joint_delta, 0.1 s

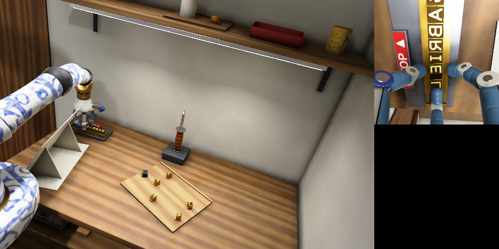R joints -14 74 36 48 -38 66 -130, 622 293 42, 0 1 -100, -99 14 0, 34, tips 0 -25 147, 22 12 147, -22 13 147. Torso joints 553. Base. Camera -107 -688 801, 75 43 -50, 57 -80 17

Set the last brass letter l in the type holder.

R507498500504500499495499t500500500i500500500m501500499 B500500500
